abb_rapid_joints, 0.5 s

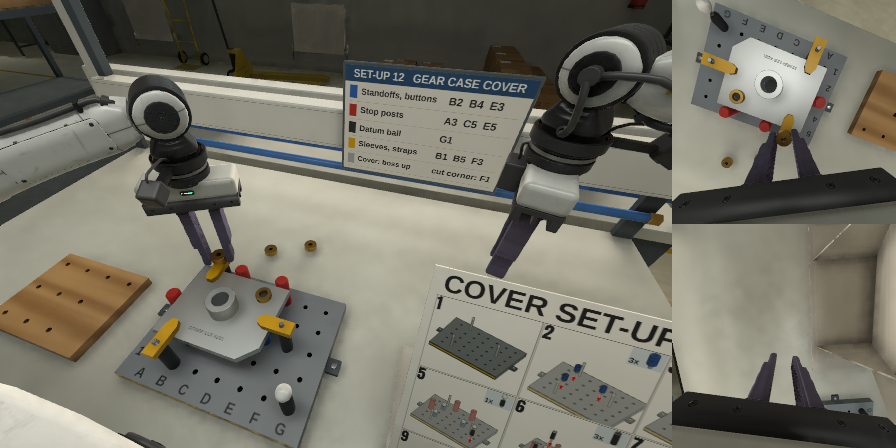R joints 106 22 -99 83 -75 89 -21, 502 -89 169, 0 0 -100, -99 16 0, 27. L joints 68 72 -60 114 87 -101 -107, 396 353 110, 0 0 -100, -54 84 0, 27. Torso joints 373. Base. Camera 148 31 499, 69 27 -67, 37 -93 0
T_ROB_R: MoveAbsJ [106.0,21.8,-98.8,83.0,-75.1,89.3,-20.9], vmax, fine, tool0;
T_ROB_R: g_MoveTo 27.3;
T_ROB_L: MoveAbsJ [68.0,71.7,-60.4,114.4,87.2,-100.7,-106.7], vmax, fine, tool0;
T_ROB_L: g_MoveTo 26.5;
Set_torso [373.5];
Set_base [0.0,0.0,0.0];

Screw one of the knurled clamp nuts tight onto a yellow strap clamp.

T_ROB_R: MoveAbsJ [105.9,21.9,-98.8,83.0,-75.2,89.2,-20.8], vmax, fine, tool0;
T_ROB_L: MoveAbsJ [67.4,71.7,-60.0,114.5,87.0,-100.5,-165.0], vmax, fine, tool0;
T_ROB_L: g_MoveTo 36.5;
Set_torso [374.6];
Set_base [-0.1,0.0,0.0];
